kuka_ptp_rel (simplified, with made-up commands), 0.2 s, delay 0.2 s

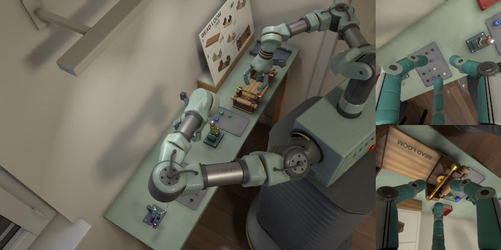R joints 86 37 -91 109 -115 85 116, 475 -92 126, 3 28 -96, -36 90 25, 46, tips 0 -32 147, 26 15 147, -26 16 146. L joints 131 66 -118 137 -124 101 -33, 405 325 260, 35 11 -93, 34 -94 2, 42, tips 0 29 147, 25 -14 147, -25 -14 146. Torso joints 385. Base. Camera -197 658 1309, 49 -27 -83, -62 -78 -11

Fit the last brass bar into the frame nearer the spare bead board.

R: PTP_REL {A1 3.28, A2 4.02, A3 -2.68, A4 7.57, A5 -7.35, A6 4.45, A7 2.02}
R: GRIP(49.7)
L: PTP_REL {A1 -0.06, A2 -0.01, A3 -0.03, A4 -0.12, A5 0.00, A6 -0.07, A7 -0.08}
